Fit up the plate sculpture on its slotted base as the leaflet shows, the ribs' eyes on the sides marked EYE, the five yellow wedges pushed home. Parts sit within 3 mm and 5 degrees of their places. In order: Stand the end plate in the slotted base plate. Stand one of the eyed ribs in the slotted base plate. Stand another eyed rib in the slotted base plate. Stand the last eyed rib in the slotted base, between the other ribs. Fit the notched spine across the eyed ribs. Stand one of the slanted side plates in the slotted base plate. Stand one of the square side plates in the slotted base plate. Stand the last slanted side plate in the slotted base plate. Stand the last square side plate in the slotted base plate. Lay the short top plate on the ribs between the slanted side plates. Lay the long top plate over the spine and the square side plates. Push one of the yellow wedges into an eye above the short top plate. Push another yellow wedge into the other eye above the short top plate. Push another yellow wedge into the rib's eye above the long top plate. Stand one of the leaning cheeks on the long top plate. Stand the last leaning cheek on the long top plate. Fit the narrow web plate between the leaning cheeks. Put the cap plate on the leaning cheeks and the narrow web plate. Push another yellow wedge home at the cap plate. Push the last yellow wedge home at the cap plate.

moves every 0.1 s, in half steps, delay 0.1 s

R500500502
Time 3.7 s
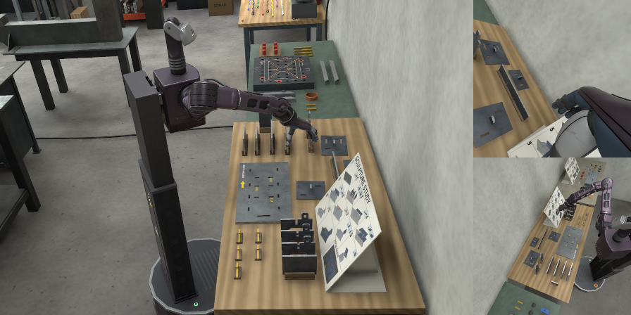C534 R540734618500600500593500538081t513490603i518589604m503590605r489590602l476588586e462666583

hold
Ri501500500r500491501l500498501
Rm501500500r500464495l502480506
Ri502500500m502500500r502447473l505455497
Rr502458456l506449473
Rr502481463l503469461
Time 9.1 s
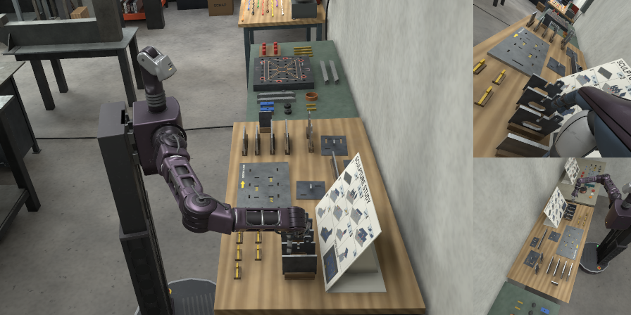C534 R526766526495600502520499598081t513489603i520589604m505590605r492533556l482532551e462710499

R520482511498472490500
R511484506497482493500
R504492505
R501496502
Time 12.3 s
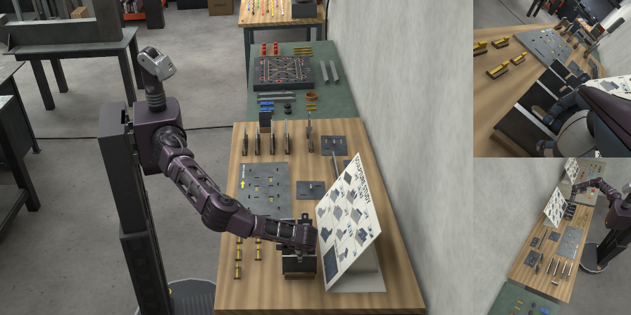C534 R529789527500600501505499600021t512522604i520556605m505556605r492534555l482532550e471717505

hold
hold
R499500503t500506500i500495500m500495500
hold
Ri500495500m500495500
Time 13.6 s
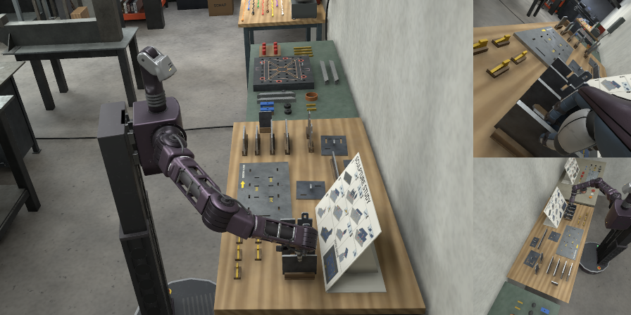C534 R529790527500600501505499600000t513533604i521546605m505546605r492534554l482533549e471718505

Rt507541470i494477487m498479486l501500498
Rr500500498
Rr500500498l500500498
Rr500500498l500500498
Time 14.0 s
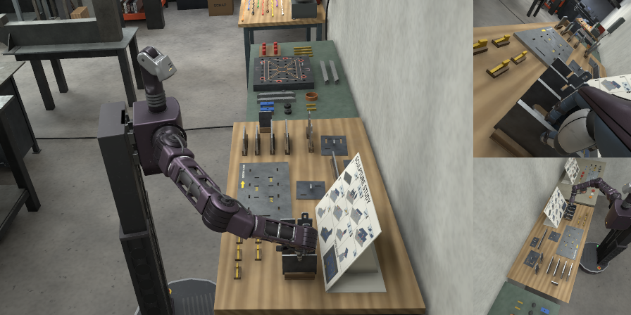C534 R529790528500600501505499600000t512534604i520546605m505546605r492534550l482533545e471718505

R498496501
Rr500500498l500501498
hold
hold
Rr500501499l501498501
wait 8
R499478503
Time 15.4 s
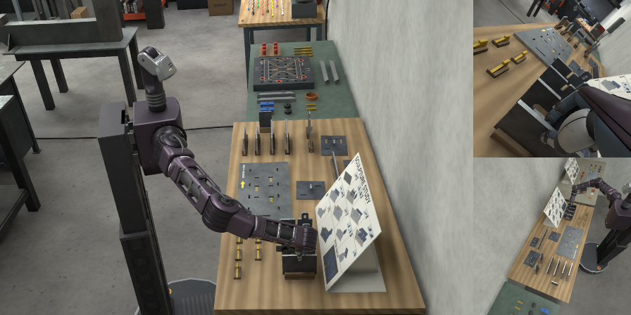C534 R529790527500600501505499600000t512534604i520546605m505546605r492535549l483532545e471718505

R498456501
R498432501
R496414501
R497396503e483462485
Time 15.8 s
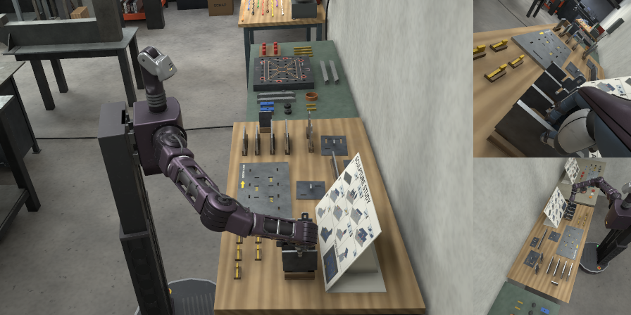C534 R529779527500600501505499600000t512534604i520546605m505546605r492535549l483532545e468714502

R495380509
R489380530
R478394558
R470420587502500499500
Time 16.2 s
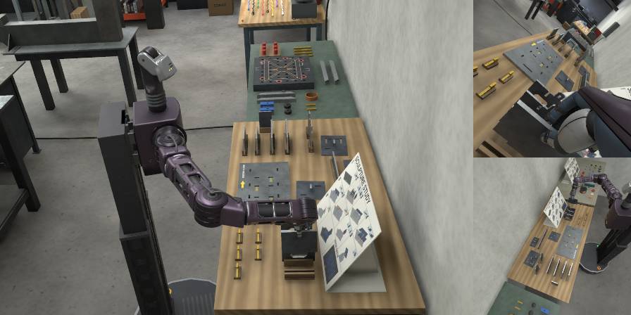C534 R528759531500600501506499600000t512534604i520546605m505546605r492535549l483532545e464707500

R463448607
R459472618503500501500
R458488622504500500500
R457498625
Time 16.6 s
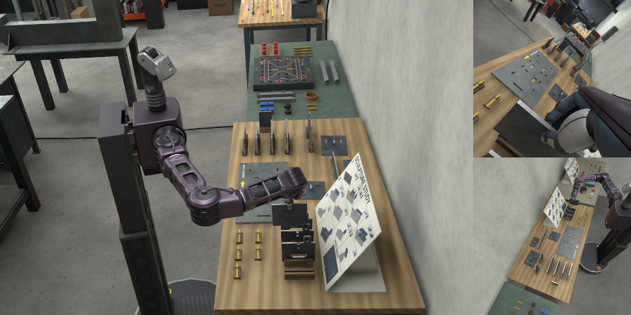C534 R521750552501600501505499600000t512534604i520546605m505546605r492535549l483532545e463706499

R457500625504500500500
R458498627
R459498624504500500500
R457504625
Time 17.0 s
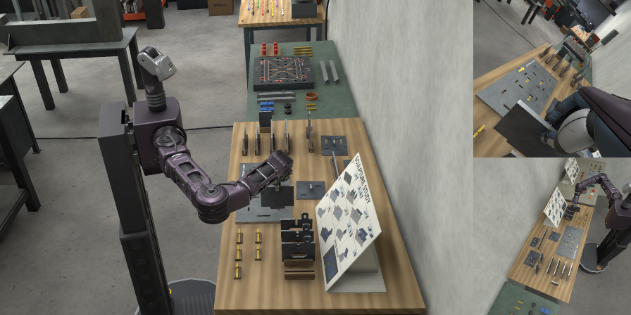C534 R513750576501600503506497600000t512534604i520546605m505546605r492535549l483532545e471707504

R458514620504500500500e562490542
R460540611e563496550
R467566595
R478592563
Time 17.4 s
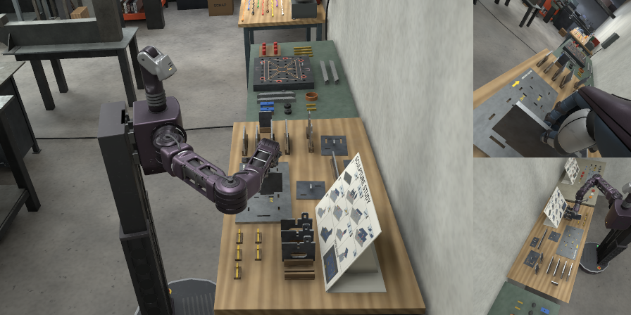C534 R505756599500600505505495600000t512534604i520546605m505546605r492535549l483532545e484708514

R489604532502500499500
R496602510502500499500
R496588501e505536513
R497568499
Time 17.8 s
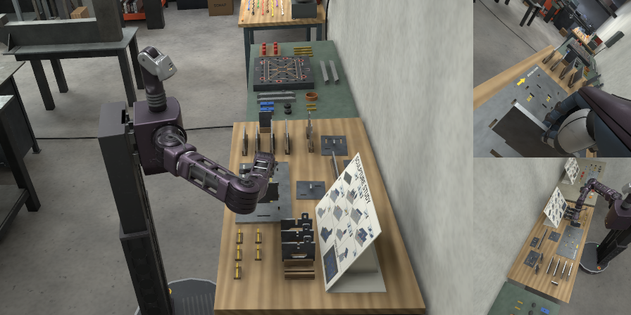C534 R503775605500600506505494600000t512534604i520546605m505546605r492535549l483532545e487717518

R498548501
R498526501
R498508501
hold
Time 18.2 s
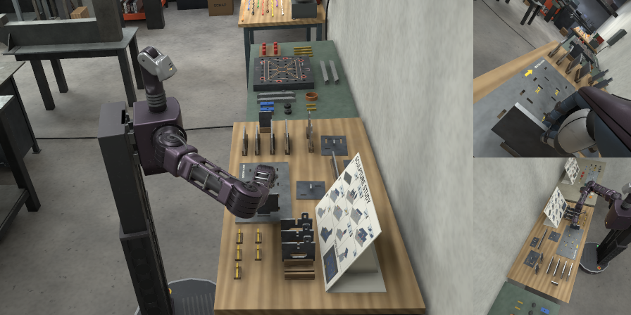C534 R504784605500600506505494600000t512534604i520546605m505546605r492535549l483532545e488720519

hold
hold
R496498501
R493500499500502500500
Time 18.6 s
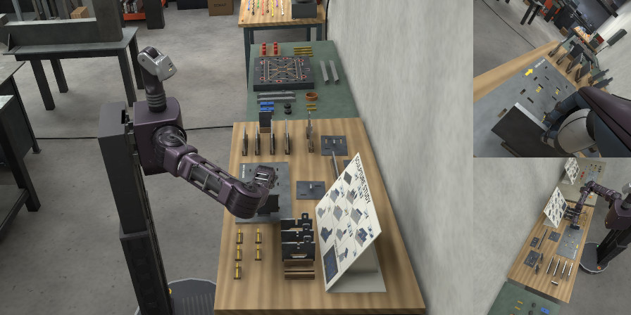C534 R503785605500600506505494600000t512534604i520546605m505546605r492535549l483532545e488720519

R493502499
R496504500500502500500
R498508501
R498508501
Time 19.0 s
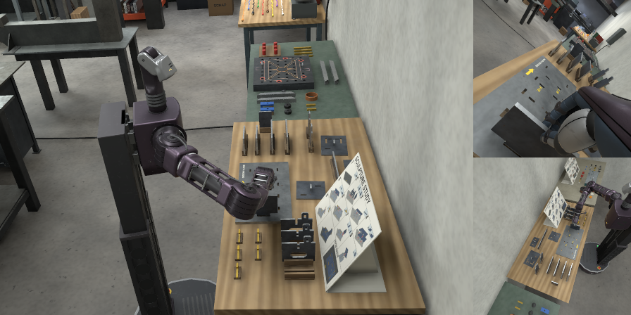C534 R503786604500600506507494600000t512534604i520546605m505546605r492535549l483532545e487721519

R498508501
R498508501
R498508501
R498508501
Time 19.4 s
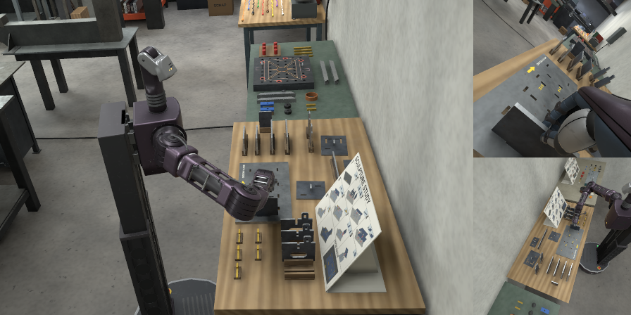C534 R503788604500600506506494600000t512534604i520546605m505546605r492535549l483532545e487722519

R499504503
R498502501
hold
R498502501
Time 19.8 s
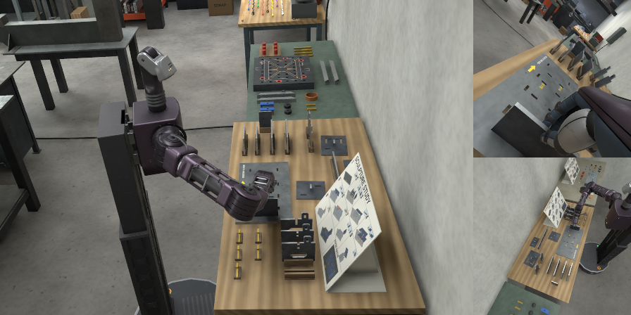C534 R503789604500600506507494600000t512534604i520546605m505546605r492535549l483532545e487722519

hold
R499504503t505533480i496482491m498483490
R498504501t501512495i499494497m499494497
R498502501t500499500i500501500m500501500
Rt500497500i500503500m500503500
R498502501t500496500i500505500m500505500
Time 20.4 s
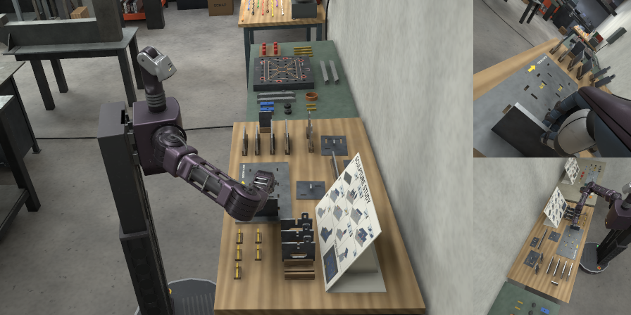C534 R503789604501600506507494600003t512532604i520548605m505548605r492535549l483532545e487722519

Rt500490500i500510500m500510500r500499503l500500501
R498496501t501491500i500508500m500507500l500501504
R498478501t501494500i500504500
R499456498t500499500r500500502l500500502
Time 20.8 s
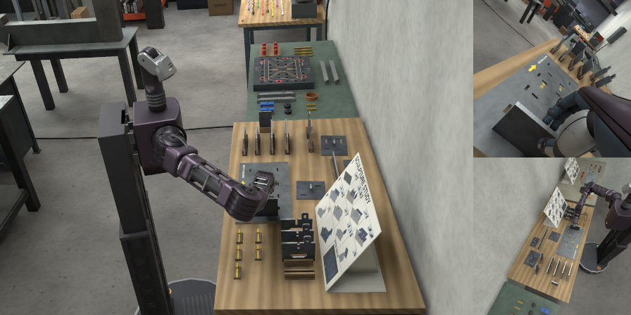C534 R503788604500600506507494600022t513522604i520557605m506557605r492534551l482532548e487722519

R510434487499500496500l500500501
R521424472499500492500r500500502l500500501
R539432448497500486500
R556450426495500483500r500500502
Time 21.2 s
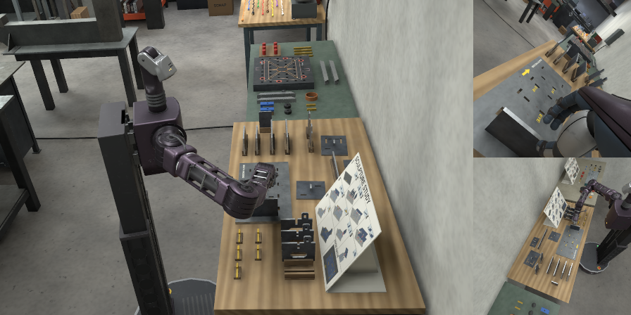C534 R507775598506600505506495600021t512523604i520556605m506557605r492534554l482532549e483714513

R567474415494500479500
R570490412494500479500
R568500417492500480500
R559508427493498481500e479494485
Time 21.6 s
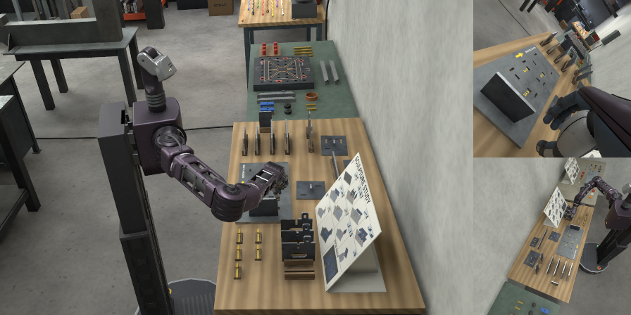C534 R522771580520598501506498600021t512523604i520556605m506557605r492534555l482532550e475712507

R540524449495498487500r500500501e488500492
R522534474497500493500e497506499
R507528491
hold
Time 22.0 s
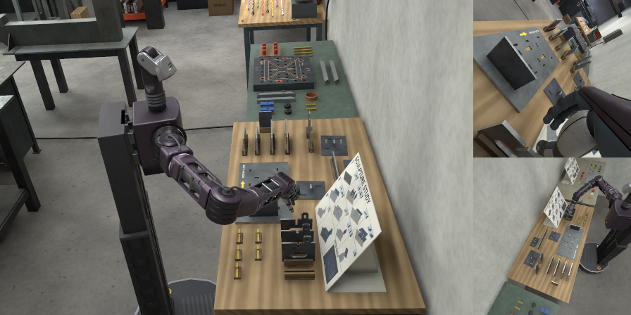C534 R528777573525597499505500600021t512523604i520556605m506557605r492534556l482532550e474712506

hold
hold
hold
R499516503
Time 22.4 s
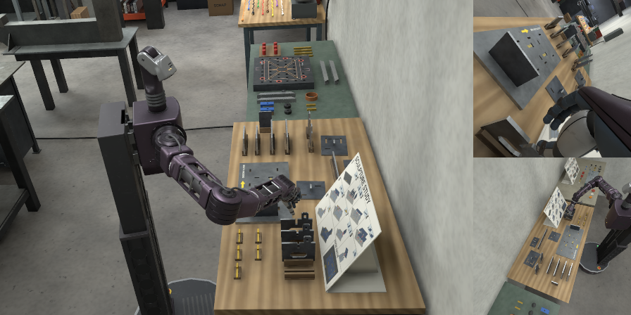C534 R528777573526597499505500600021t512523604i520556605m506557605r492534556l482532550e474712506

R497532503
R496544501
R498544501
R498540501
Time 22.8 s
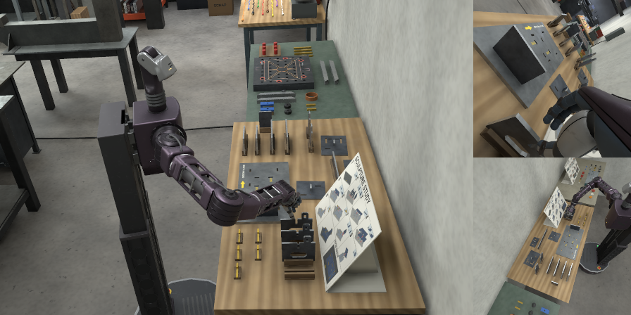C534 R528784573526597499505500600021t512523604i520556605m506557605r492534556l482532550e475715507

R499534503
R497520503
hold
R498500501
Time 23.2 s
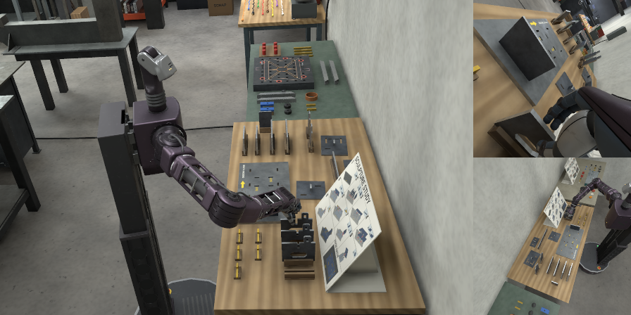C534 R527789573526597499505500600021t512523604i520556605m506557605r492534556l482532550e476717508

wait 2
R499500503t500504500i500495500m500495500
hold
Rt500504500i500495500m500495500
R499500503t500504500i500495500m500495500
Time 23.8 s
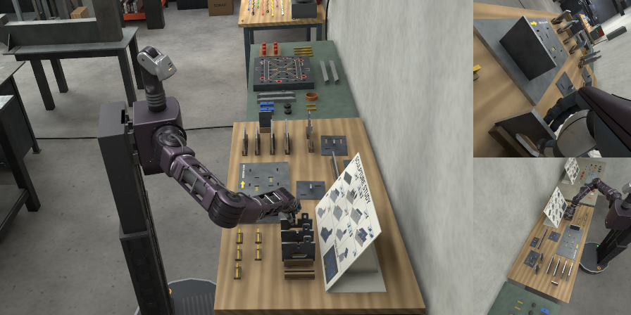C534 R527789573526597499505500600013t512526604i520552605m506552605r492534556l482532550e476717508

Ri500495500m500495500
Rt500504500i500494500m500495500
Rt500504500i500494500m500495500
Rt500501500i500495500m500494500
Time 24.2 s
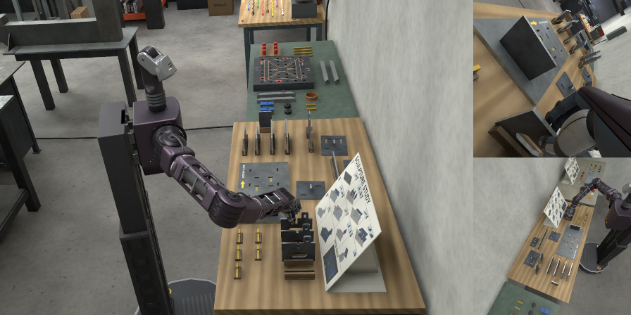C534 R528789573526597499505500600004t512529605i521546606m506546606r492534556l482532550e476717508

Rt502516494i498492496m499493496r500500499
Rt505533482i495485491m498486490r500500497l500501498
Rt508543470i494480487m498481486l501500498
Rt507541471r500500497l501500498
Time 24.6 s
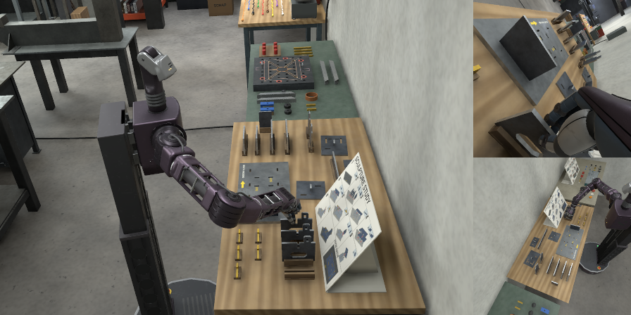C534 R528790573526597499505500600000t513531604i522544605m506544605r492534554l482533548e476718508

Ri492479488l501500498
Rm498480486l501499498
hold
hold
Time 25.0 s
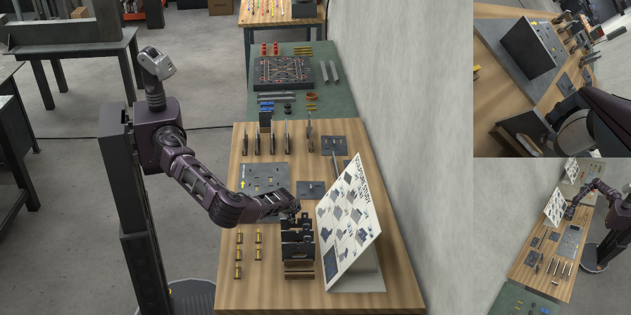C534 R527790573526597499505500600000t512532603i520545605m505545605r492533552l483532546e476718508

Rr499500499
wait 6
R498482501
R498462501
R498436505
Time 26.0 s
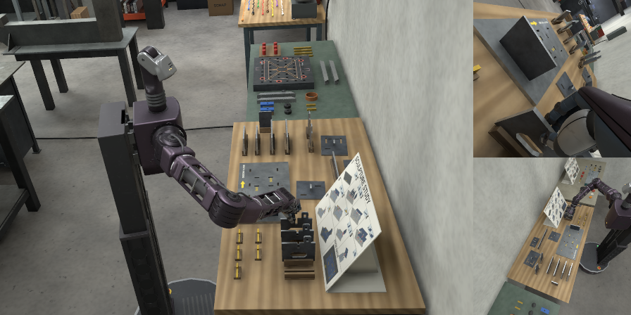C534 R528788573525597499505500600000t512532603i520545605m505545605r492533551l483532546e475716507

R492418512499500498500
R484402530
R473400552500500496500e501466497
R465412579501500493500e516470509
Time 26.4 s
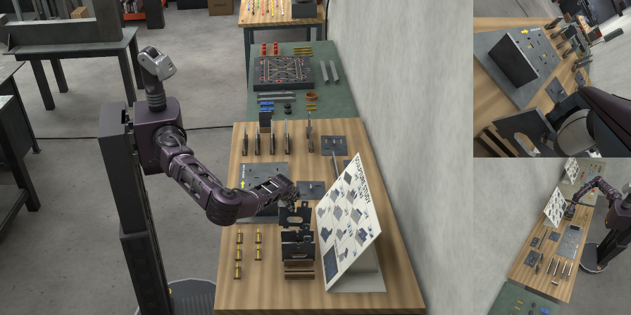C534 R525769578527596499505500600000t512533603i520545605m505545605r492533551l483532546e474711506

R455430598503500490500e530480520
R448454611503500490500e547492537
R446472619503500490500
R445490621505500491500
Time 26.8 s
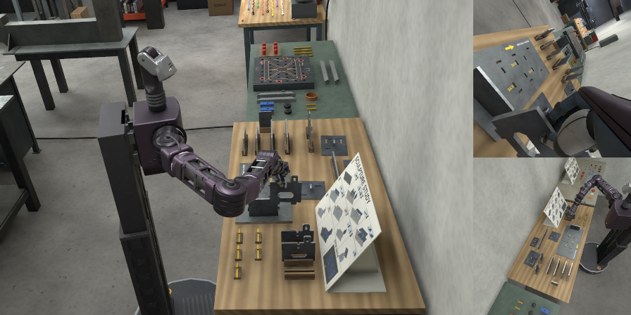C534 R517760596532595500505498600000t512533603i520545605m505545605r492533551l483532546e483708513

R445502621505500491500
R444518617504500490500
R448536611503500490500
R453558598503500492500
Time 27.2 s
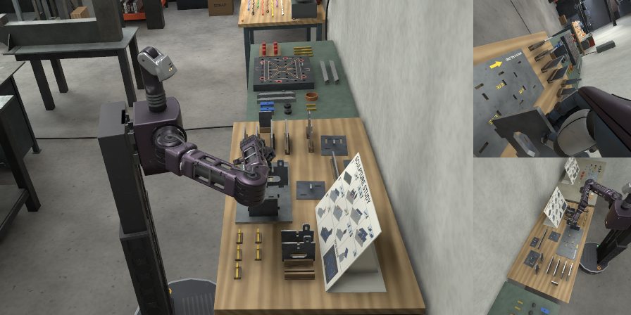C534 R507762619538592502505496600000t512533603i520545605m505545605r492533551l483532546e497717532

R461574580503500492500
R473580552e500574554
R485576527e490558530
R493562509e487542512
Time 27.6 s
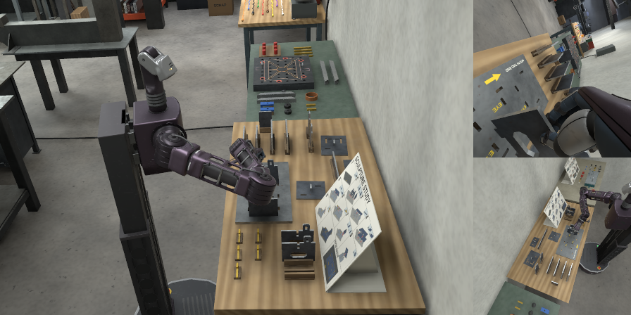C534 R501778634541591504505494600000t512533603i520545605m505545605r492533551l483532546e499732545

R496544501499500498500e490528502
R497522499e493514499
Re497504499
hold
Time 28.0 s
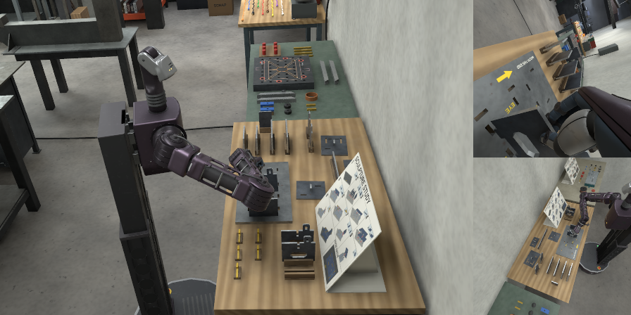C534 R501784634542591503505494600000t512533603i520545605m505545605r492533551l483532546e497736545

hold
R498498501501498504500
R498502501503496507500
R498506501503496507500
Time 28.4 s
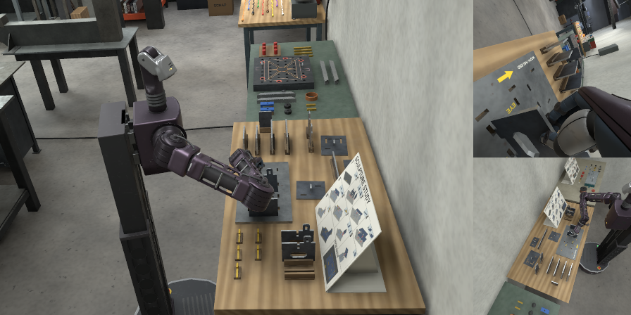C534 R500785634540592504504493600000t512533603i520545605m505545605r492533551l483532546e497736544

R497508499502498506500
hold
R496500501
hold
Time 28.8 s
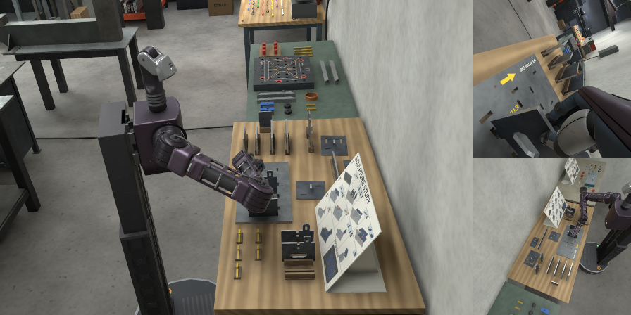C534 R500786634537593506503492600000t512533603i520545605m505545605r492533551l483532546e497736543

hold
hold
R496498501502500499500
R496502501
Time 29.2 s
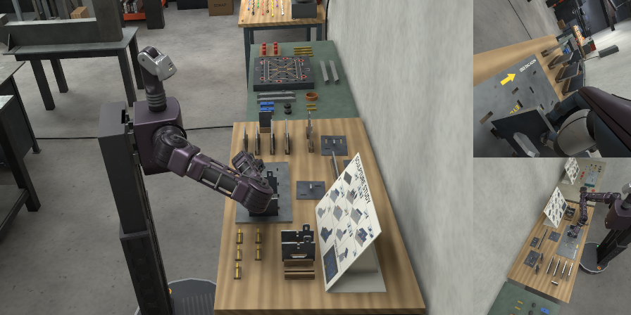C534 R500786634537593506503492600000t512533603i520545605m505545605r492533551l483532546e497736543

R496506501502498499500
R498508501
R498508501
R498506501
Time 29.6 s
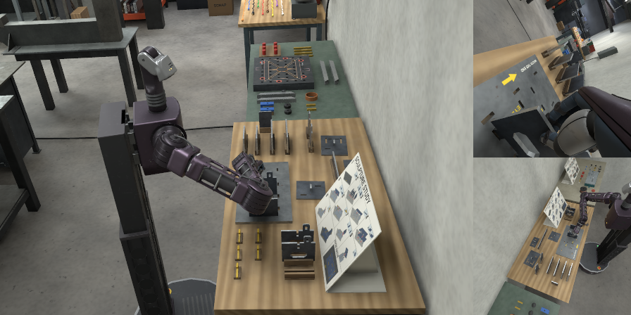C534 R500788634537593508502491600000t512533603i520545605m505545605r492533551l483532546e496737543

R498506501
R498508501
R498508501
R498506501
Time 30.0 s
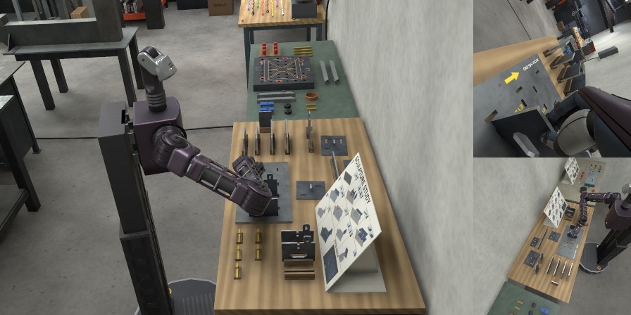C534 R500791634536593508502491600000t512533603i520545605m505545605r492533551l483532546e495739543

R498504501
hold
hold
R498504501t503522489i497488495m499489494l499500500
Rt501500500i500499500m500499500l500500501
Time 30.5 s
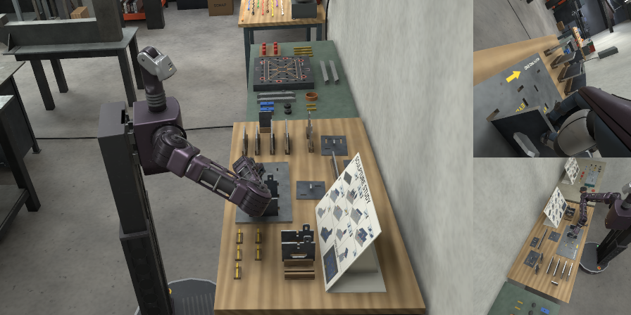C534 R501791634537593508502490600001t512532603i522545605m506545605r491533551l482532546e495739543

Rt500498500i500502500m500502500l501500500
Rt500497500i499504500m500504500l501500500
R497502499t500492500i500510500m500511500r500500501l500500501
R497496499t501490500i499511499m499510499r500500503
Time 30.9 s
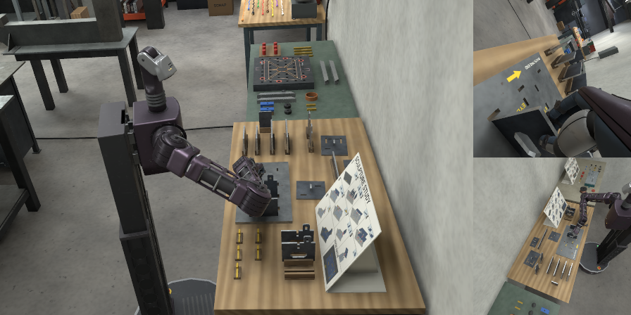C534 R500791634537593508502491600014t512526604i521552605m506553606r491533551l482532546e495739543

R498476501t500494501i499507500m499506500r500501503
R500454500t500499501i499502500r500501503l500500501
R507430497r500500502l500500501
R517420489499500503500e520432486
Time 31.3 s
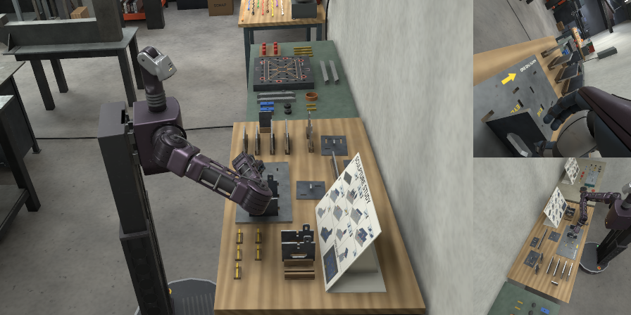C534 R501783633537593508502491600022t512522605i520556605m505557606r492534555l482532548e497734542

R540430467r500500501l501500501e510420461
R565452442497502503500e494424442
R578474421495502504500l500501501
R579488412496502506500
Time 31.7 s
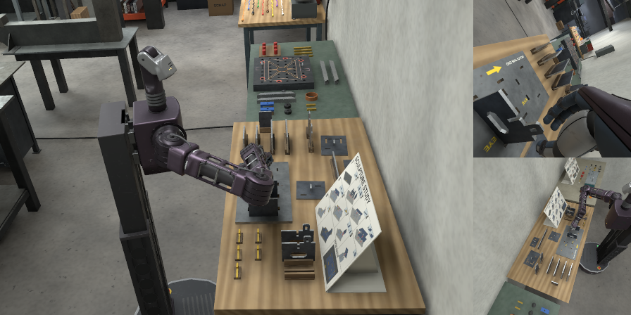C534 R514773620534594506503493600021t512523605i520556605m505557606r492534555l482532549e497719532

R570498407
R564500401495500504500l500500501
R553500395495500504500
R542498390496502506500
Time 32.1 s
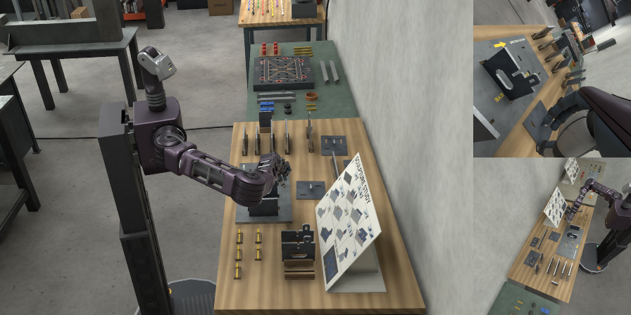C534 R526773602532595504504495600021t512523605i520556605m505557606r492534556l482532550e490710520

R527498386496502506500
R515498382495500504500
R503500383495500504500
R495500386496500506500
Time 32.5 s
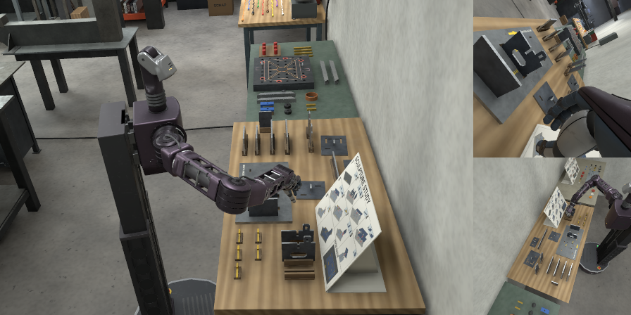C534 R530772578529596501505497600021t512523605i520556605m505557606r492534556l482532550e477708508

R487502393496500506500
R482506406495500504500
R485522437
R491534467
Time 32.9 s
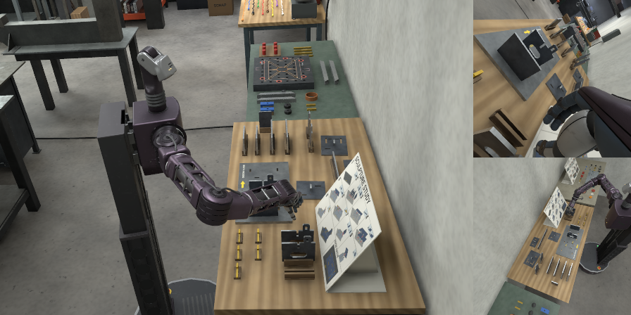C534 R527775558526597499505500600021t512523605i520556605m505557606r492534556l482532550e466709501

R496528491
hold
hold
hold
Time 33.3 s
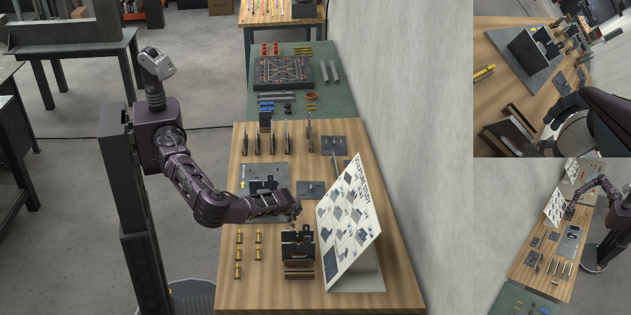C534 R527778558526597499505500600021t512523605i520556605m505557606r492534556l482532550e466710501

R499514503e508498503
R499528503
R501538502
R499540503
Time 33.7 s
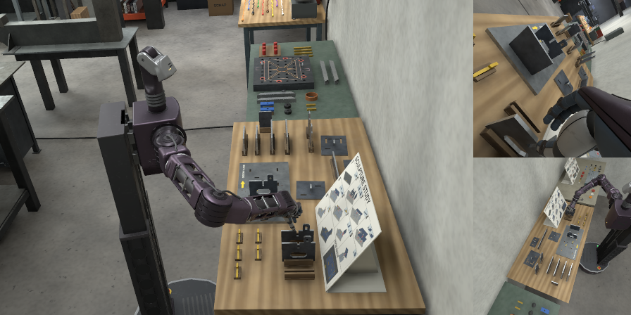C534 R527784558525597499505500600021t512523605i520556605m505557606r492534556l482532550e468711502

R499538503
R499530503
R499518503
hold
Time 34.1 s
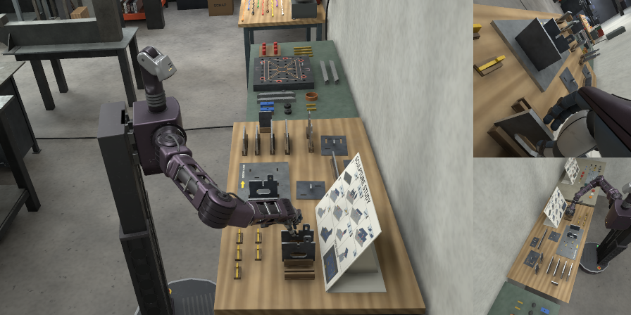C534 R527789558526597499505500600021t512523605i520556605m505557606r492534556l482532550e470713503

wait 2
Rt500506500i500495500m500494500
R499500503
Rt500506500i500495500m500494500
Rt500506500i500495500m500494500
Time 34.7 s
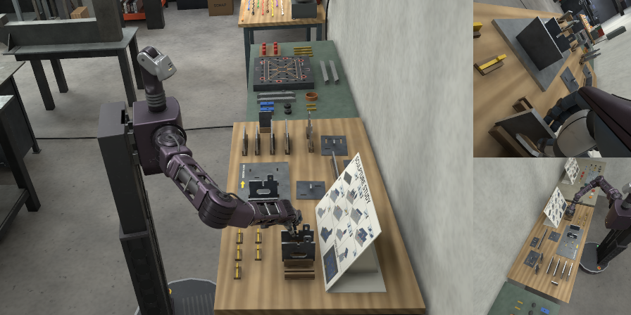C534 R527789558526597499505500600010t512528605i520551605m505551606r492534556l482532550e470713503

Rt500505500i500495500m500494500
Rt500506500i500495500m500494500
Rt500501499i500494500m500499499
Rt500504499i500498500m500497499
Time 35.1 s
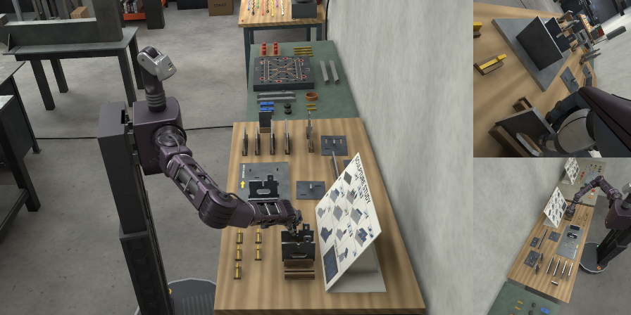C534 R527789558526597499505500600003t512531606i520547606m505547607r492534556l482532550e470713503

Rt503522491i498492496m499490494r500500499l501501499
Rt505537479i496484491m499482489r500500497l501501498
Rt508545468i494478487m498478485
Rt508543469l500500498
